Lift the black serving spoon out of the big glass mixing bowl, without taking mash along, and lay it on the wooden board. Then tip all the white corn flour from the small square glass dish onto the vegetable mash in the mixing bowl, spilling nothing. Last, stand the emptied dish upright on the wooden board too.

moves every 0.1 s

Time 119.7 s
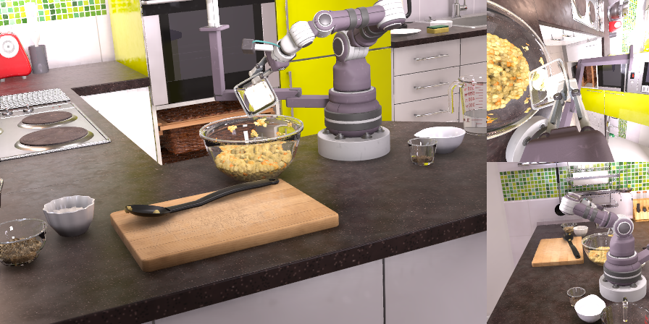C517 R505565626451549572471413539005e574537605

R499504481531491497500e501544487
R500507481531491499500
R501509480530490500500
R502510480530490500500
R502509481529490500500
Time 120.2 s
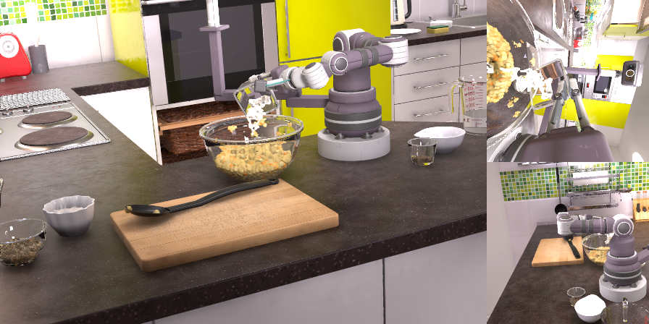C517 R506568618440514579468406492005e575556602

R502509483527491500500
R501507486521492500500
R501505489516494500500
R501503493510496500500
hold
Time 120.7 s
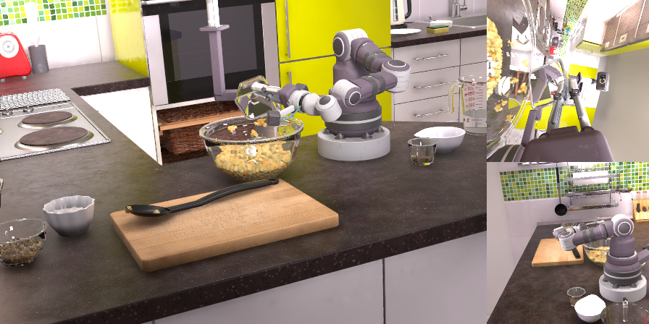C517 R506571612432489573472413461005e576568604

hold
hold
hold
hold
hold
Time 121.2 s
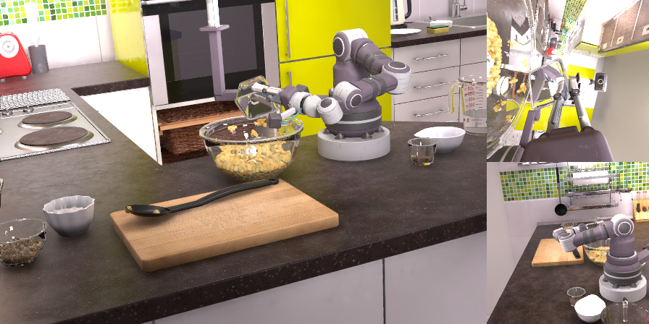C517 R507572612432489572472413459005e576568604

hold
R499497497497499499500
R498494494492498497500
R496489487484496493500e497477494
R495485482477495490500e494465493
